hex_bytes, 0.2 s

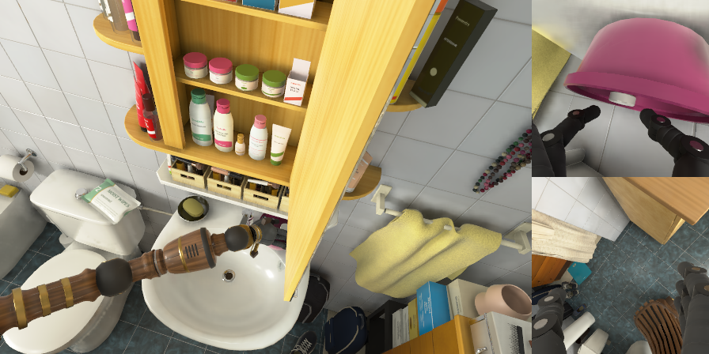R -425 722 -567, 38 91 -13, -84 28 -47, 126, tips 0 -75 145, 23 74 147, 0 74 147, -23 74 147. L 145 914 542, 68 52 51, -67 17 72, 46, tips 0 32 145, 23 -102 129, 0 -31 147, -23 -101 130. Camera 999, 7 76 64, 100 -9 0

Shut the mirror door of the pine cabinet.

80080080080080080000080080080080080080080080080080080080079C78C6647D67E381285F8008008008008008008008008008007F37F0
